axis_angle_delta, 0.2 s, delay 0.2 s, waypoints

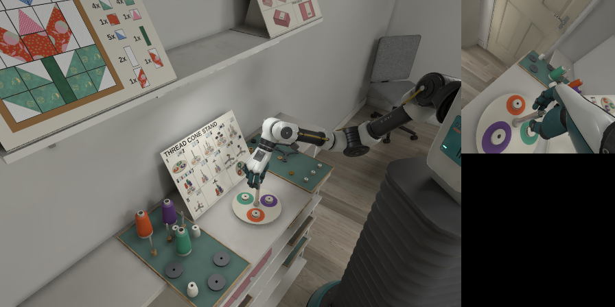R 490 -322 134, 0 -1 -100, 74 67 -1, 20, tips 15 29 125, 24 64 125, 6 65 125, -10 41 66, -21 40 59. Base. Camera 750 516 941, -14 -78 -61, -99 17 1

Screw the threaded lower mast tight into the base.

position: 0.1 0.0 0.1; rotation: 0.01 0.01 1.00 45.8; gripper: 0.7; thumb: 0.0 0.4 -0.1; index: 0.0 -0.8 0.0; middle: 0.0 -0.9 0.0; ring: 0.0 0.0 0.0; little: 0.0 0.0 0.0
base: 0.0 0.0 0.0
